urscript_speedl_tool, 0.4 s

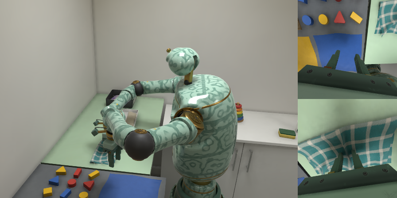R -187 843 1232, -1 100 0, 19 0 98, 27. L -126 718 952, 0 100 0, 39 0 92, 46. Base. Camera 857, 1 40 91, 100 -3 0

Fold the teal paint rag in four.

speedl(in_tool([-0.001, 0.005, 0.000, 0.01, -0.01, 0.00]), a=5) # right
rq_move(213) # right
speedl(in_tool([0.000, 0.000, 0.000, 0.00, 0.00, 0.00]), a=5) # left
rq_move(147) # left
set_base([0.000, 0.000, 0.000])
